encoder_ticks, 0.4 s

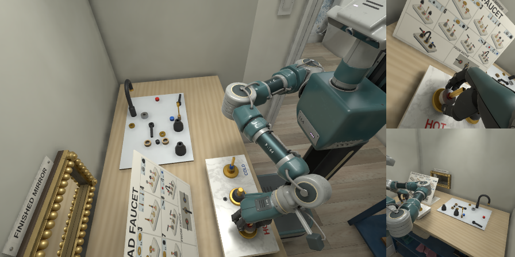R joints 94 -21 -92 88 59 -103 115, 392 291 87, 2 2 -100, 99 -14 2, 30, tips 14 23 125, 24 68 126, 6 68 125, -10 43 56, -22 42 51. Torso joints 577. Base. Camera 566 456 717, -7 -67 -74, -99 12 -2
3118,1803,998,3052,2720,880,3362,30,14,23,125,24,68,126,6,68,125,-10,43,56,-22,42,51,577,0,0,2048

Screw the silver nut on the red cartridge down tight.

3119,1803,998,3049,2722,881,3358,36,13,20,125,24,72,126,6,72,125,-10,44,55,-22,42,51,577,0,0,2048
